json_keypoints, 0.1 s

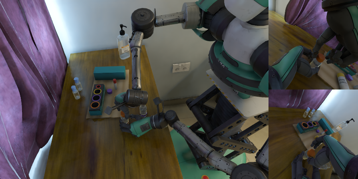R 496 -83 844, 1 -1 -100, 25 -97 2, 42, tips 15 18 124, 24 75 125, 7 75 125, -10 40 65, -22 39 58. L 495 -72 800, 45 -78 -43, -87 -50 0, 26, tips 15 -22 124, 23 -64 126, 5 -64 125, -10 -43 55, -22 -42 51. Base. Camera 548 428 1508, -15 -68 -72, -96 27 -6
{"right": {"points": [494.2, -81.9, 963.9, 487.9, -53.4, 843.4, 503.3, -113.5, 844.4], "thumb": [15.2, 18.0, 124.3], "index": [24.3, 75.0, 125.5], "middle": [6.6, 75.0, 125.3], "ring": [-10.1, 40.3, 65.2], "little": [-21.6, 39.0, 58.4]}, "left": {"points": [441.3, 22.1, 851.3, 475.2, -83.4, 799.5, 515.4, -60.2, 799.6], "thumb": [15.0, -22.4, 124.2], "index": [23.4, -63.9, 125.6], "middle": [5.3, -63.7, 125.4], "ring": [-9.9, -43.4, 55.5], "little": [-22.0, -42.2, 50.7]}, "base": [0.0, 0.0, 0.000]}

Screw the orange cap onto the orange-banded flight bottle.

{"right": {"points": [496.3, -80.1, 966.5, 485.8, -52.9, 846.0, 509.9, -109.9, 847.0], "thumb": [15.1, 17.3, 124.1], "index": [24.2, 75.0, 125.5], "middle": [6.5, 75.1, 125.2], "ring": [-10.2, 40.0, 65.7], "little": [-21.6, 39.1, 59.9]}, "left": {"points": [441.3, 21.8, 850.8, 481.5, -80.0, 799.1, 509.2, -64.1, 799.1], "thumb": [17.2, -52.3, 114.3], "index": [21.6, -48.8, 120.1], "middle": [5.1, -50.7, 120.2], "ring": [-10.0, -43.7, 55.3], "little": [-21.6, -42.2, 50.7]}, "base": [0.0, 0.1, 0.000]}
